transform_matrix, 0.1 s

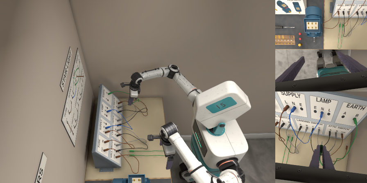R 489 -435 1071, 22 -2 -98, -11 -99 -1, 10. L 366 74 1229, 0 0 -100, 0 -100 0, 128. Base. Camera 580 608 2427, -9 -64 -76, -99 17 -2
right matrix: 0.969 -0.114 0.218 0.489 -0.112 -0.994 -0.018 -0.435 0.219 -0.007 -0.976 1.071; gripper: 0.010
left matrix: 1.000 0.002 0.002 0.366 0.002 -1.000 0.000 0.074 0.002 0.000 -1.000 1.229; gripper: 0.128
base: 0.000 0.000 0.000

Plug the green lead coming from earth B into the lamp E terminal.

right matrix: 0.974 -0.130 0.185 0.541 -0.128 -0.991 -0.025 -0.416 0.187 0.000 -0.982 1.075; gripper: 0.000
left matrix: 1.000 0.002 0.001 0.365 0.002 -1.000 -0.001 0.074 0.001 0.001 -1.000 1.229
